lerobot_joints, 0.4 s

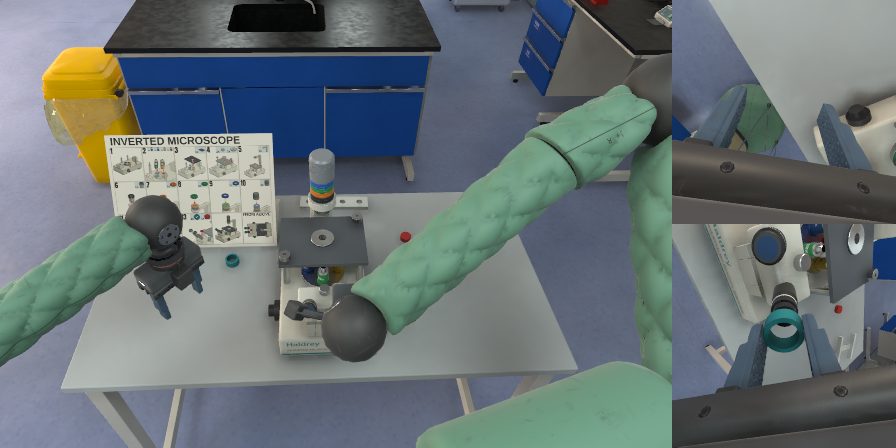R joints 132 6 -100 134 -96 82 39, 454 153 248, 64 0 -76, 76 0 64, 33. L joints -23 98 36 129 103 -95 94, 528 461 204, 0 1 -100, 76 -65 0, 67. Torso joints 579. Camera -24 206 950, 71 -5 -71, -6 -100 2
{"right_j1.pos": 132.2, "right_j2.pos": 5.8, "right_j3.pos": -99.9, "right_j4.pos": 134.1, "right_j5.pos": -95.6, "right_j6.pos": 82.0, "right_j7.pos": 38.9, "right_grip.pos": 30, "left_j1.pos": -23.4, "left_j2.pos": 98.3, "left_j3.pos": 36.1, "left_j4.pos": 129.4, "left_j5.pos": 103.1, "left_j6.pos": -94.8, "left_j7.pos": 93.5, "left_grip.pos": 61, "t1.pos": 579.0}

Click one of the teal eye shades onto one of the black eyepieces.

{"right_j1.pos": 131.8, "right_j2.pos": 5.8, "right_j3.pos": -100.4, "right_j4.pos": 133.9, "right_j5.pos": -96.2, "right_j6.pos": 81.8, "right_j7.pos": 38.8, "right_grip.pos": 20, "left_j1.pos": -23.4, "left_j2.pos": 98.4, "left_j3.pos": 36.1, "left_j4.pos": 129.3, "left_j5.pos": 103.1, "left_j6.pos": -94.7, "left_j7.pos": 93.5, "left_grip.pos": 61, "t1.pos": 579.0}
